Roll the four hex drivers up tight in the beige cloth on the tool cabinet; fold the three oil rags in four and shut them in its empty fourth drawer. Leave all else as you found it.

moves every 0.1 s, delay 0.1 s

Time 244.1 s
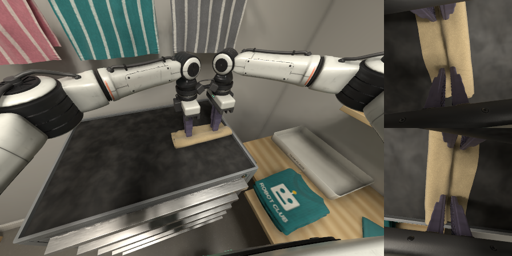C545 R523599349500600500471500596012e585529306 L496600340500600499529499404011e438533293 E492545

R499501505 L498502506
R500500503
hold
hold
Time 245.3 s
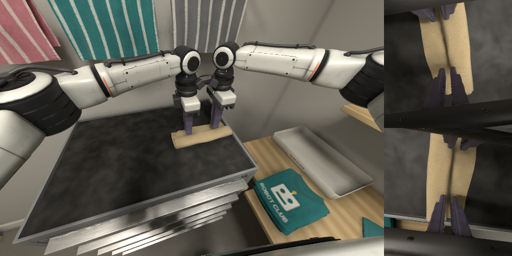C545 R524595345500600500471500596012e587526305 L496596337500600500529500404011e437531292 E492545

R506502480 L507502480
R505506483 L506505482
R503509489 L503509489
R502511495 L501510496
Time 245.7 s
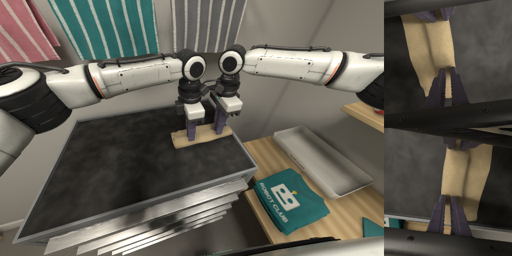C545 R526597338500600500471500596012e593526303 L499597330500600500529500404011e434530292 E492545

R500509499 L500508499
R500505501 L500505500
R500502502 L499503501
R499502503 L499503503
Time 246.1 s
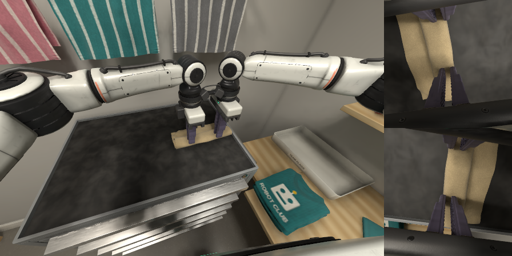C545 R526599338500600500471500596012e593528303 L499599330500600500529500404011e434531292 E492545

R498502507 L498503507
R497502510 L497503510
R497502512 L496503512
R497502513 L496503513
